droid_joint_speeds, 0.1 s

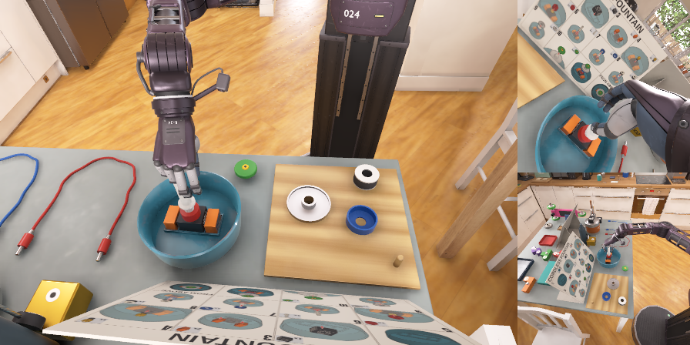R joints 87 45 -83 76 79 -57 13, 637 -211 1009, 1 0 -100, 94 34 1, 27, tips 13 20 104, 20 59 105, 5 59 105, -9 35 53, -19 33 47. Torso joints 671. Base. Camera 922 28 1433, -60 -25 -76, -32 95 -6

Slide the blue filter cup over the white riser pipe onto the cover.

[0.11, -0.18, -0.38, 0.58, -0.41, 0.07, 0.96, 0.66, 0.000, 0.000, 0.000, 0.000, 0.000, 0.000, 0.000, 0.000, 0.000, 0.000, 0.000, 0.000, 0.000, 0.000, 0.000, -0.006, 0.000, 0.000, 0.00]
